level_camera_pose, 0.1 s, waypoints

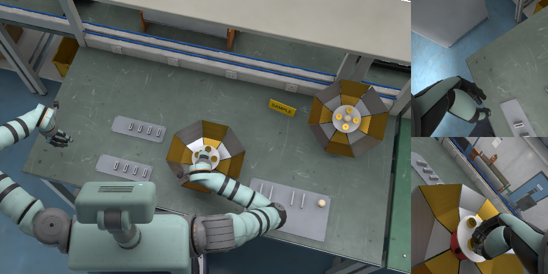R -35 1600 606, 0 100 3, 17 -3 99, 5, tips 6 31 103, 21 49 104, 5 48 103. L -545 1502 661, 60 80 -1, 79 -59 15, 16, tips 13 -25 105, 20 -54 105, 6 -54 106. Base. Camera 1718, -1 91 41, 100 1 0
R491900402500600503517497599005t500500500i500500500m500500500 L364875415560580499579441515016t500500500i500500500m500500500 B500500500

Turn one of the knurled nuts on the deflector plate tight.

R492902401501600502517498599009t507497501i499500500m500504502 L364875415559581499580441515017t499500500i500501500
